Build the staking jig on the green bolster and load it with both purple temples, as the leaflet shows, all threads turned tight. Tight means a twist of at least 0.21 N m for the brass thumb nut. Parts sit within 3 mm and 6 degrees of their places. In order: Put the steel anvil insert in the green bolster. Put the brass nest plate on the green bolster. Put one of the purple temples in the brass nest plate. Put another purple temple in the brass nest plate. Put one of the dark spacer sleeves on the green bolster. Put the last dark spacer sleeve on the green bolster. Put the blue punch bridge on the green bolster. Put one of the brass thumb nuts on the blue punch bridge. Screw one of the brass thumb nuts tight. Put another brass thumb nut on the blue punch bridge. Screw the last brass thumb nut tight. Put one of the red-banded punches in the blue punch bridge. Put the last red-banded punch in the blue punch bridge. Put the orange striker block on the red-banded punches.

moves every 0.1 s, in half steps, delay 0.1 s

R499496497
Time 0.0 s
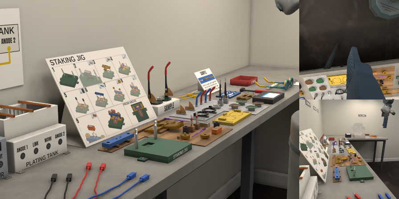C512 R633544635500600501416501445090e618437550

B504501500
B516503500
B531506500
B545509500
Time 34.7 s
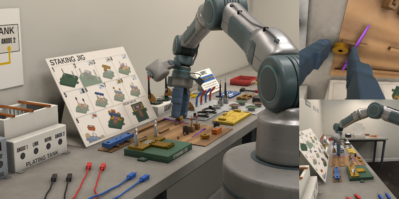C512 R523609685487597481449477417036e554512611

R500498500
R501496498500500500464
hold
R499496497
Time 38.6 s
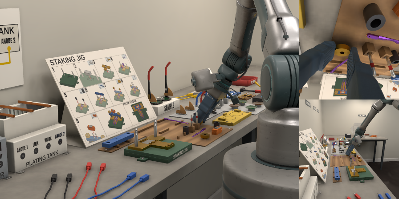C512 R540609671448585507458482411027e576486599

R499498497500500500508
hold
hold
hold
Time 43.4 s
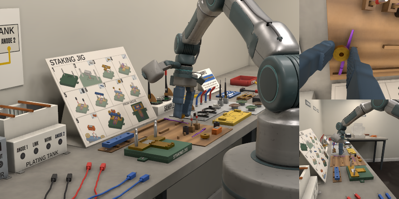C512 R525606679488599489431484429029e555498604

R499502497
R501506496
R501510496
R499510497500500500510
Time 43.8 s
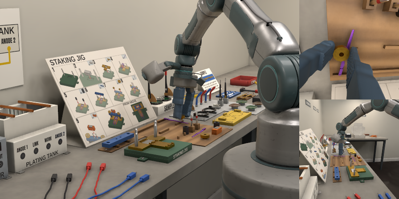C512 R525607679488599489431484429029e555498605

R499506497500500500508
hold
hold
R498498499501500498500
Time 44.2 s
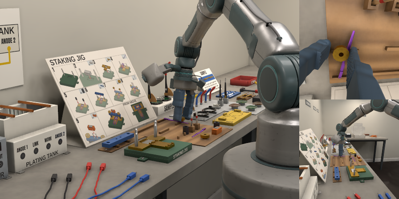C512 R525609679488599489431484429037e555499605

R496496499503500495500
R491496499507500493500
R492496497507500493500
R499498497506500494500
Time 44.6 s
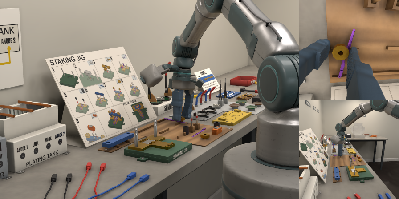C512 R524609679491599491431487429037e553499604

R500500500506500494500
R499502497506500494500
R498502496507500493500
R499500497507500493500
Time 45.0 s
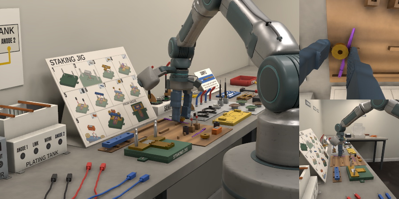C512 R524610679495600496430493428037e552497603

R499500497506500494500
R501500498506500494500
R501500498
hold
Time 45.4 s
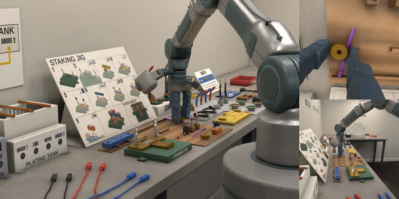C512 R524610679499600500430500428037e550496602

hold
R499500497500500500463
hold
hold
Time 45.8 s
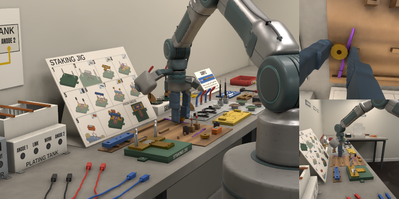C512 R524610679500600501430501428029e550496601

hold
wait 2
R501494498
R500484493
R495462472500498500500
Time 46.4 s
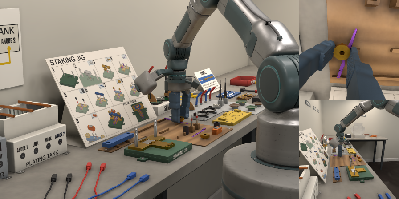C512 R524610679500600501430501428028e550496601

R488442446500494500500
R484438417500492500500
R480444397500492500500
R477452388500490500500
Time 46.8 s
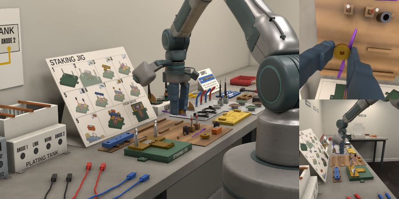C512 R521600667500600502433501425028e550484593

R475458384498488499500
R476464382497488501500
R477470381497490501500
R477474381497490501500
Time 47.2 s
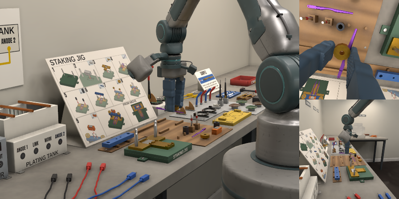C512 R516592643499600502440501420028e550469577

R475480379498490499500
R475486379498488499500
R475494379497488501500
R476510382497488501500
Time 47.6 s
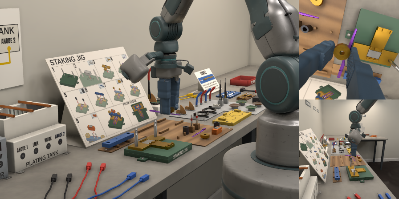C512 R511589618500600502446502416028e550459561

R477526388497490501500
R483546414499492502500
R491558446499496502500
R495556475
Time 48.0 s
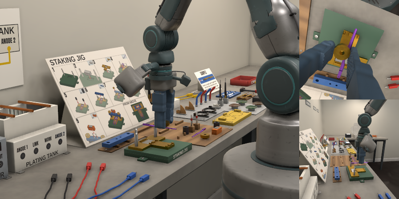C512 R507596598499600502452501412028e547456553

R498540492
R501520498
hold
hold
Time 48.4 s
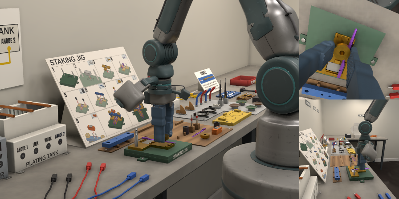C512 R506603596499600501452500412028e543460557

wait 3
R502498501
hold
R502498501
hold
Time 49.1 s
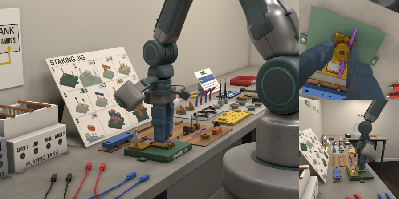C512 R506603596499600501452500412028e543460557

hold
R503502499
R503508499
R501512498
R501512498
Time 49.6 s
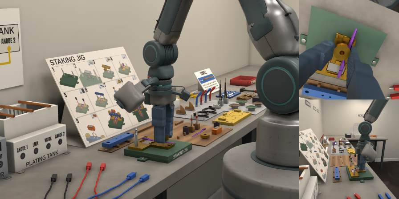C512 R506604597499600501452500412028e542460558

R501508498
R501502498500500500510
R501498498500500500507
hold
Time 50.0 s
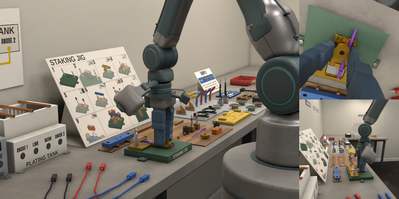C512 R506606597499600501452500412028e541461559

hold
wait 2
R501496496
hold
R501496498
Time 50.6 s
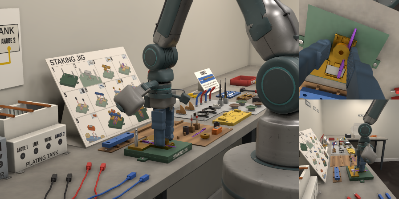C512 R506606596499600501452500412035e541461558

hold
hold
R501494498492500504500
R501490498484500509500
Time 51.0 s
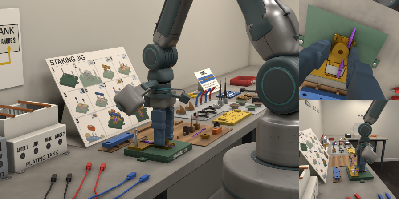C512 R506606596499600501452500412035e541461558

R506490499481500511500
R510494500481500511500
hold
R503498499496500502500
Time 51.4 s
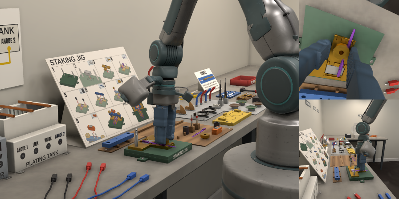C512 R507605596493599488452486413035e544462562

hold
R502498497500500500465
hold
R501498498
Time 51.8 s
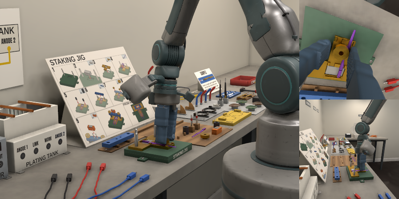C512 R507605596492599487452484413035e544462563

hold
hold
hold
R501490498
R503480502
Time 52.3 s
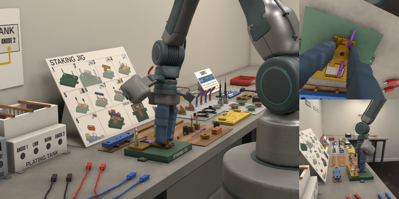C512 R507605596492599487452484413027e544462563

R515472520500502500500
R530470545500506500500
R545480569501508498500
R554494585503510499500
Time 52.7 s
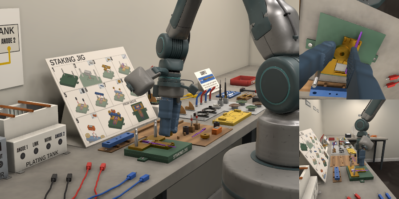C512 R511600602491599487450484415027e548460562

R559510591503512499500
R559518591504512498500
R554524585502510497500
R548528576502510497500
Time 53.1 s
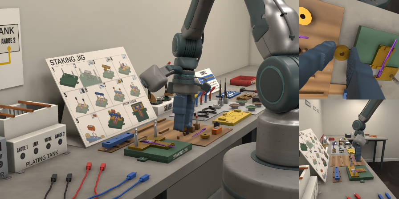C512 R523602621491599488443485419027e553464572

R536528553
R522526532503504499500
R509514511
R503504502
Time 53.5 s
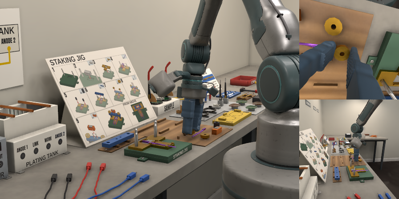C512 R530608632491599489440486421027e556470581

hold
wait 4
R498496496
hold
hold
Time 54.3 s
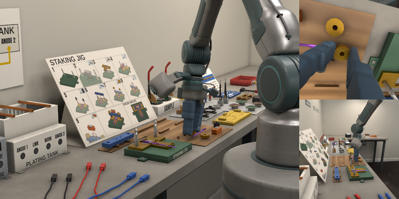C512 R530608632491599490440486421027e556471582

hold
R501506498
R502512497501500498500
R502512497
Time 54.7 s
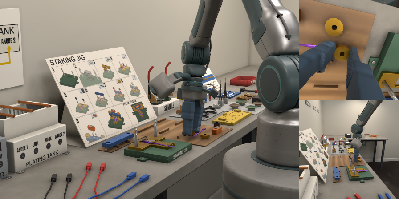C512 R530609632491599490440486421027e556471582

R501506498
R504502505
R508498510
R512498515
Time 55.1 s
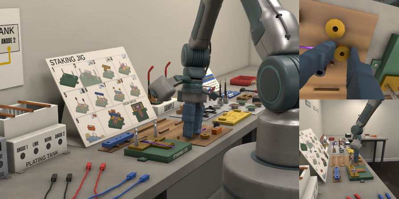C512 R530611632492599490440487421027e555472583

R512498518
R513498521
R513498521
R513498521
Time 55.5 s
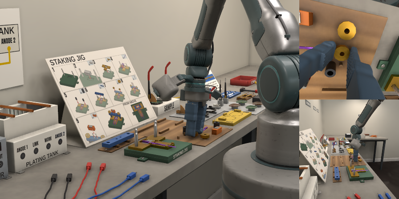C512 R533611637492599490440487421027e557473585

R514498519
R514498519
R514498519
R513498521
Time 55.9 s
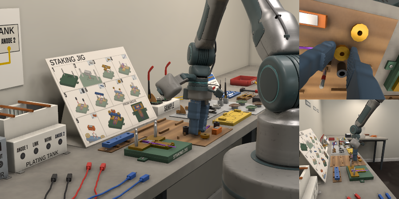C512 R536611641492599490440487421027e558475587

R513498521
R510498517
R507498512
R504498505
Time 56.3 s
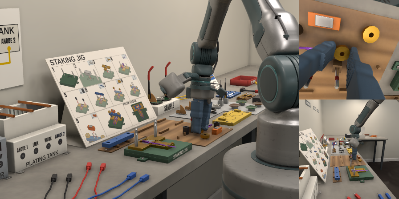C512 R538611645492599490440487421027e560476589

hold
R499498494
R497496493
R497496493
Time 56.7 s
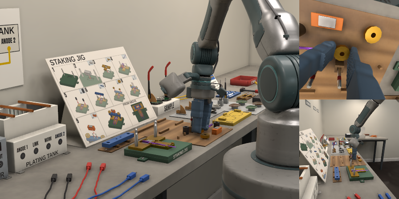C512 R538611646492599490440487421027e560477589

hold
hold
hold
R499488497
R499478497
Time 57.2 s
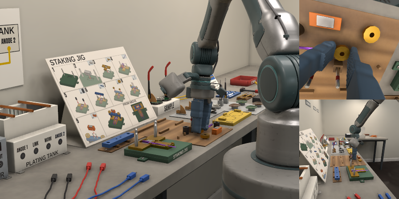C512 R538611645492599490440487421027e560477589

R499468497
R501460498
R502442501500492500500
R504428508500480500500
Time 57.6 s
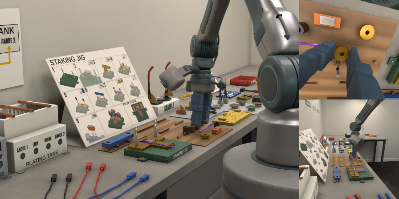C512 R538604645492599490440487421027e560474586

R513428521499454502500
R520442531499428502500
R525466538498412499500
R527488542499406497500
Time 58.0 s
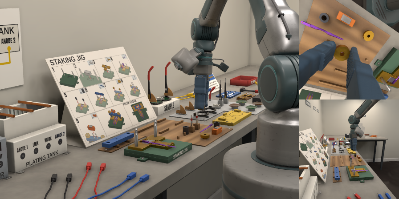C512 R541591650495599487475487404027e562470583

R526508544498404499500
R527520542498404499500
R525530541499406497500
R525538538501410498500
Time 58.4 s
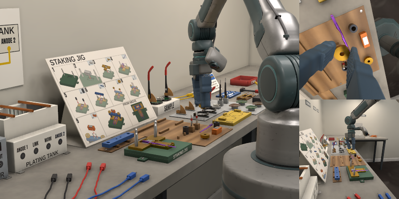C512 R547593660506599486542485411027e562477590

R521548536501418498500
R519554530501430498500
R511550519501452498500
R506540509503474499500
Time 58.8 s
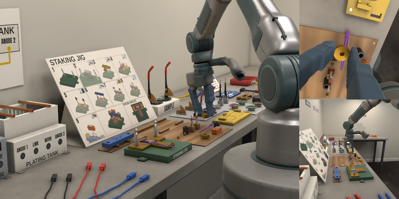C512 R551604667513599491583484446027e560484596

R503520502503490499500
R501506498
hold
hold
R499500497
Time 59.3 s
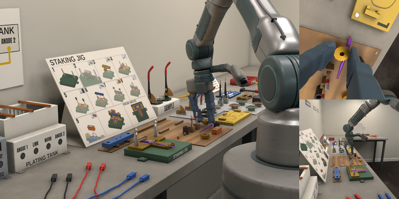C512 R552609668514599493587484452027e560487599

R498504499500502500500
R498508499
R498510499500502500510
R499506497
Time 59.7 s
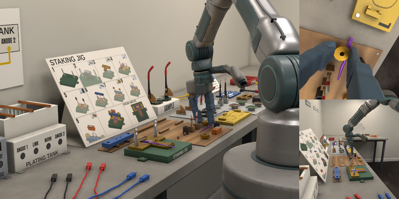C512 R552610668514599492586484452027e559488599

hold
hold
R499498497502500501500
R502498497504500505500
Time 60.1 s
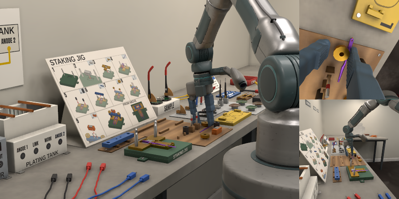C512 R552611668514599492586484451037e559489600

R506498494504500508500
R506500494504500508500
R502500497504500508500
R498500496504500508500
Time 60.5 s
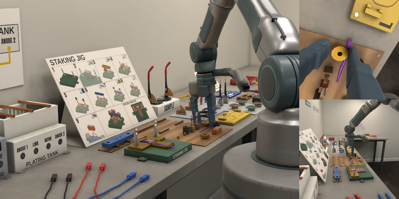C512 R553611668510599495586489451037e561487599

R499500497504500508500
R499502497504500508500
R499502497504500508500
R498500499504500508500
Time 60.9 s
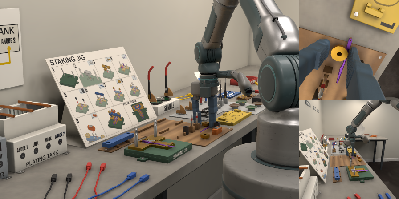C512 R552612668504600498587495451037e563486598

R499502497504500508500
hold
hold
hold
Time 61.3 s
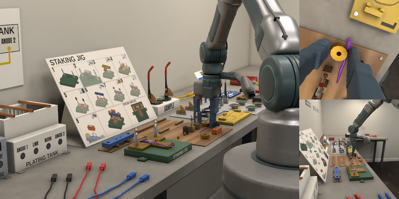C512 R552612668499600501587501451037e565484597

R499502497500500500463
hold
hold
hold
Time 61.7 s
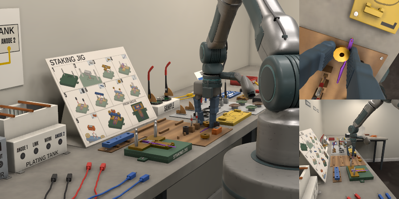C512 R552612668499600501587501451027e565484597

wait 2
R499490497
R499476497
R499458497
R499446497
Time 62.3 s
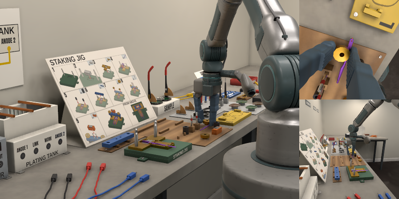C512 R552610668499600501587501451027e565483596

R499440497
R498442496498504499500
R490450486500526500500
R479460474500554500500
